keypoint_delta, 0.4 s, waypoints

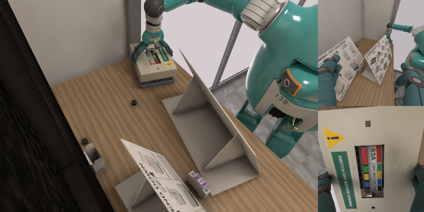R 16 662 793, 3 100 0, -96 2 -30, 126, tips 0 -85 139, 12 86 138, -12 86 138. L 423 326 158, -71 40 58, 63 0 78, 126, tips 0 75 145, 12 -74 147, -12 -74 147. Base. Camera 739, 5 78 62, 100 -7 0

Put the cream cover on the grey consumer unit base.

R500502500496501498504500501t500536510i500467511m500468511 L500500500 B500500500
